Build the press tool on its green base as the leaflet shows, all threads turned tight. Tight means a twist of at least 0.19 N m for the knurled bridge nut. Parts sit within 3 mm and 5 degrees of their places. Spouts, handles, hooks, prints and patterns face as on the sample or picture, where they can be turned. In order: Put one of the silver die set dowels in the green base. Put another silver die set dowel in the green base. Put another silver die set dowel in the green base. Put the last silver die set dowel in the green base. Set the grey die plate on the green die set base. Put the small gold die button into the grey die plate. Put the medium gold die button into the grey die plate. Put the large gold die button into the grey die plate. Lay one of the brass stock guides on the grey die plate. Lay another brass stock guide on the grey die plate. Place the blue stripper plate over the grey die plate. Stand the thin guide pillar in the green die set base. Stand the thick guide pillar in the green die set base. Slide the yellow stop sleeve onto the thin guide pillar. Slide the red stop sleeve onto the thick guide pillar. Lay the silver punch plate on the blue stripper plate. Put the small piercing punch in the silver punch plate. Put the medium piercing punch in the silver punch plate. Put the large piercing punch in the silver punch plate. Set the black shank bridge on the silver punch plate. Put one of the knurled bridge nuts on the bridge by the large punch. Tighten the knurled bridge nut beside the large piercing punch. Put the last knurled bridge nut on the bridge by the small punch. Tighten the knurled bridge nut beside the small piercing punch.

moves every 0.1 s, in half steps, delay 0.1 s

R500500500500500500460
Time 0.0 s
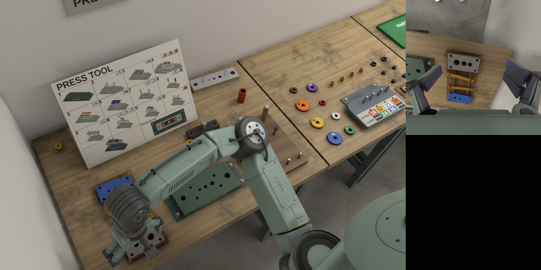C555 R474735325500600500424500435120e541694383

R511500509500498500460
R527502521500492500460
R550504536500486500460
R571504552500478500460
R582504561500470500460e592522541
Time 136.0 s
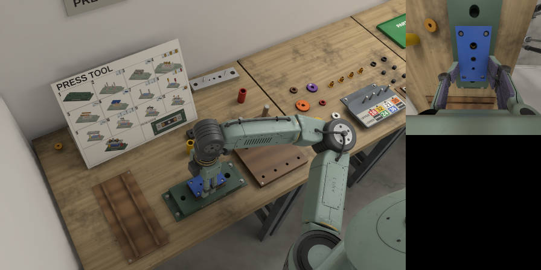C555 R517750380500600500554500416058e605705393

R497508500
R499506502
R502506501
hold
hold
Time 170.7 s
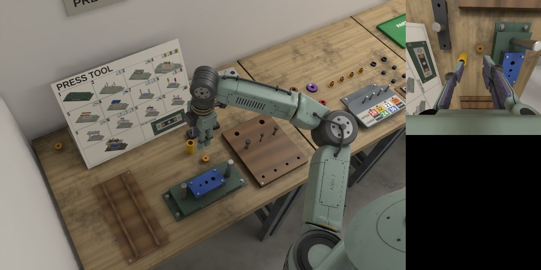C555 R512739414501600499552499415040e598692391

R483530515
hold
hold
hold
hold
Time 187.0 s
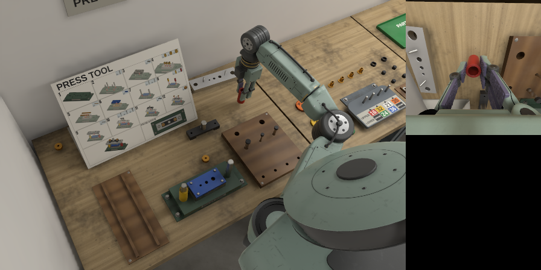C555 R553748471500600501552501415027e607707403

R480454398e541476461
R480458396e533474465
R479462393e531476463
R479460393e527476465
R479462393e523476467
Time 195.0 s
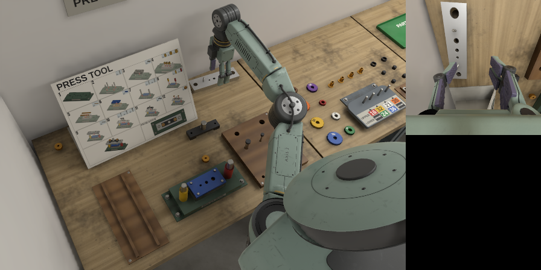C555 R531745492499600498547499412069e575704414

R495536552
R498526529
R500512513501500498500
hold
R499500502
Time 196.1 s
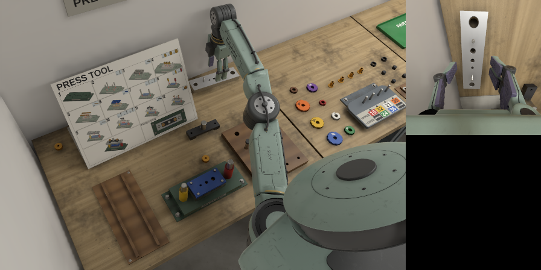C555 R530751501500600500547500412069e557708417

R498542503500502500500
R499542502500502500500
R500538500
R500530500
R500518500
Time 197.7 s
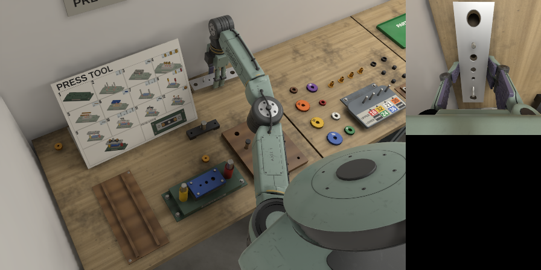C555 R530763501500600500545500411054e561714418

hold
R500496500
R500488497
R501466488e516476495
R506442476
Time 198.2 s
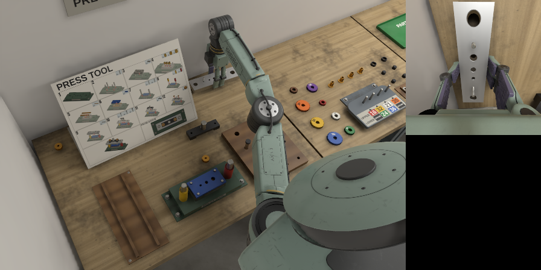C555 R529762501500600500545500411054e561714418

R512428451
R516434424
R522446406499498502500e620470466
R523456399e609472461
R523466399497498500500e592476460
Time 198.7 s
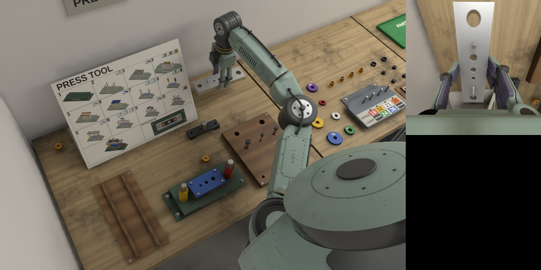C555 R533748487500600501545501411054e583705413

R520472396497496500500e583482458
R518474398e573484458
R515474393e567482456
R511474392497498500500e559484457
R504474394497496500500e551488461
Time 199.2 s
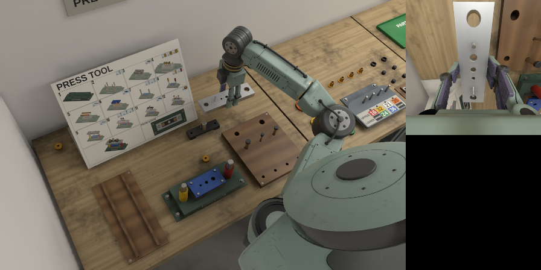C555 R538741459500600501547501412054e605700402

R498474395e541486463
R492474395499496502500e533486467
R485476395e523480470
R481474394e517480475
R475474395497498500500e508478481
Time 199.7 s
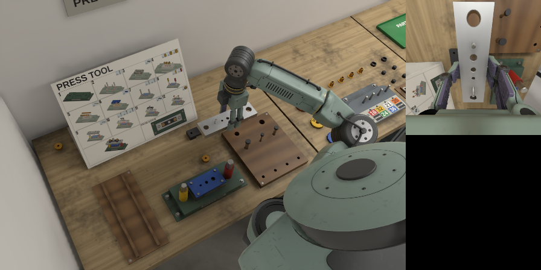C555 R537735429500600501550501413054e616696392

R470476398497496500500e500476487
R464476399e493472489
R462478402499498502500e484488508
R460480398499498502500e476500522
R460486398e472492519
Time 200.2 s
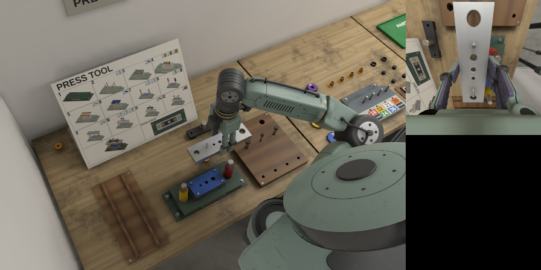C555 R528729402500600501551501414054e616690389

R464498406497498500500e471488518
R468510420e465506531
R480520451499498502500e477518530
R489522479
R495512494
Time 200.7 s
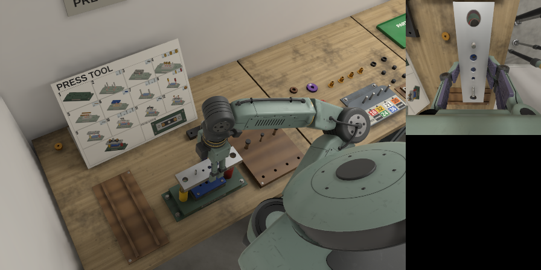C555 R521732383500600501553501415054e609690395

R497502498
hold
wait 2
R500498500
R501502498
R501506498
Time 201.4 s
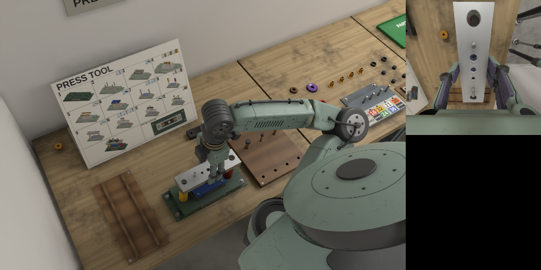C555 R521734382500600500553500415054e608692396

R501508498
R500508500
R500508500
R501506498
hold
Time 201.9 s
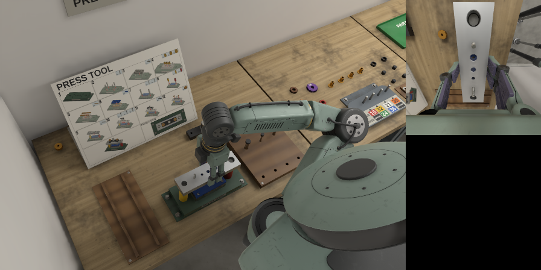C555 R521736382499600500552500415054e609693396

hold
R500504500
R500514500
R501520498
R501518498
R501514498e503504500
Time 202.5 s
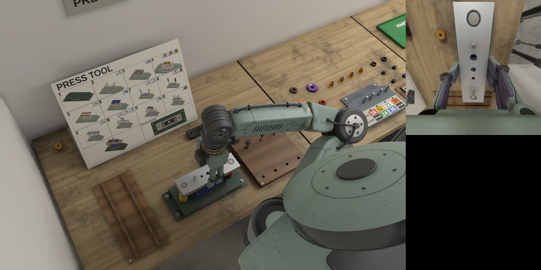C555 R521740382499600500552501415054e609694396

R501510498e501500498
R501504498
hold
hold
R500496500500500500500
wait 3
R500500500500500500510
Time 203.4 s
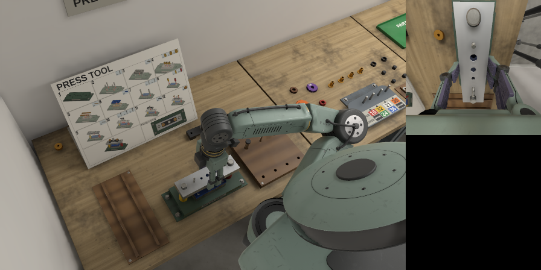C555 R521742382499600500552501415054e609695396

R500500500500500500506
hold
hold
hold
hold
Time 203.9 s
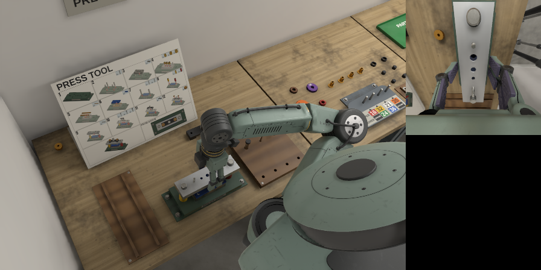C555 R521742382499600500552501415064e609695396

hold
hold
R500484500
R503468502500498500500
R513456513
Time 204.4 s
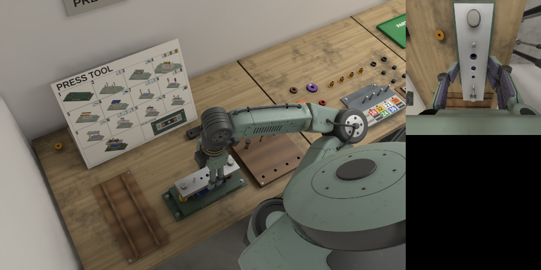C555 R521740382499600500552501415060e609695396

R528456526e523500483
R550466549e542518475
R570482570498500499500e560522458
R578496578e565512442
R581504578e560496433
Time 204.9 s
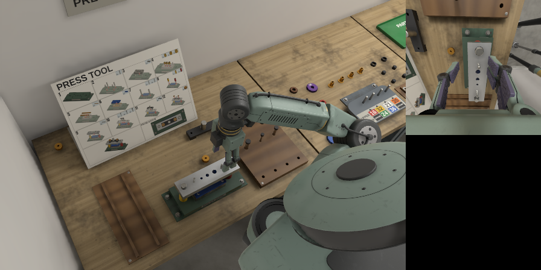C555 R533732394499600499553500415060e618697390

R583510579e552502439
R580514580e541496443
R580518580e532504456
R581520581501502498500e525498461
R580528577e521500466
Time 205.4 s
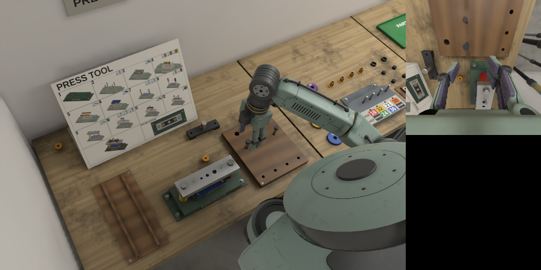C555 R554735415499600499553499415060e631698376

R573534572e516510479
R550538549e511520493
R528538529
R510526513
hold
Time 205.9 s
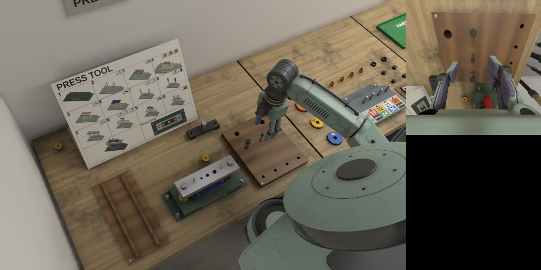C555 R568744428500600499552499415060e635702371

R500502500501500498500
R500500500
R500502500500500500464
R500512500
R503524500
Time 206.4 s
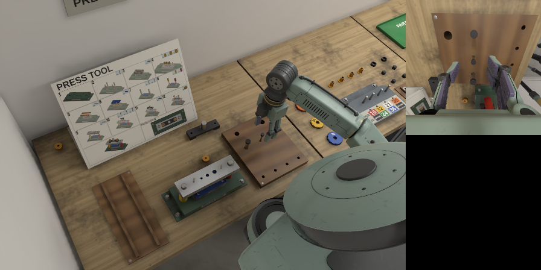C555 R568744429500600499552499415056e635702371

R503526500
R500522500
R500512500
hold
hold
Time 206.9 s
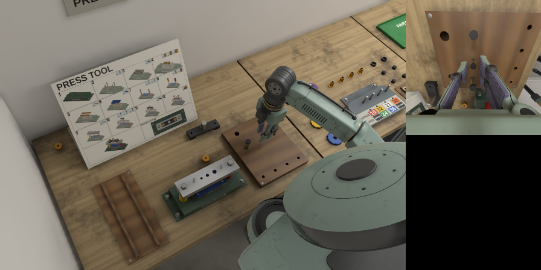C555 R569750429500600499552499415024e636705371

hold
R500500500500500500476
hold
hold
hold
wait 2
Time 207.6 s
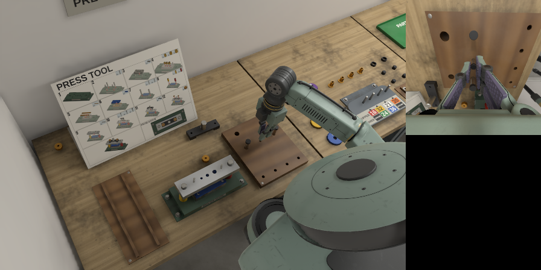C555 R569750429500600499552499415011e636706371

hold
hold
hold
hold
R500480500e496484499
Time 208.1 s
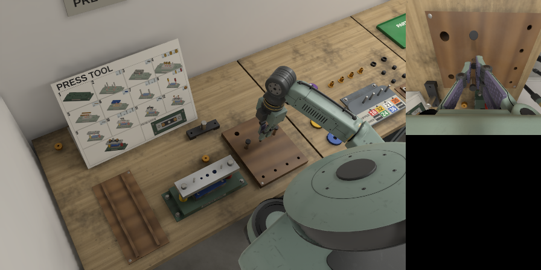C555 R569750429500600499552499415009e636706371

R498458499e491470498
R490444490
R479440481
R461438465
R445440450e479456504
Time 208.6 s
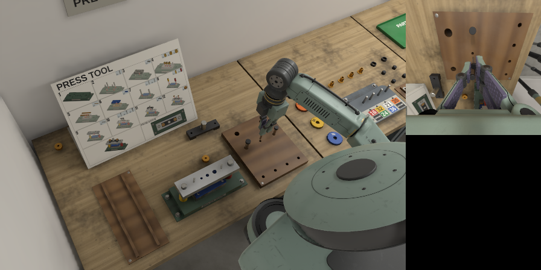C555 R567741427500600500552500415009e634699371

R435448440e475450503
R429454435e473464515
R427460434e473486532
R426466432e467494543
R427468431e460494548
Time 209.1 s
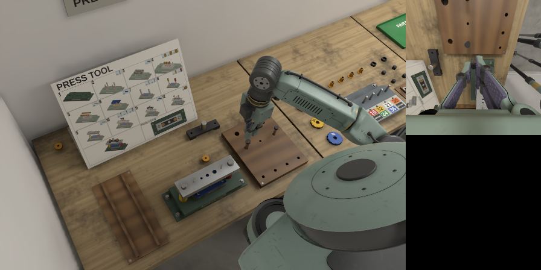C555 R550725411500600500552500415009e628690374

R429470432e453496554
R429472432e443502564
R426476430e433496564
R424484431e430488554
R426494432e426486549
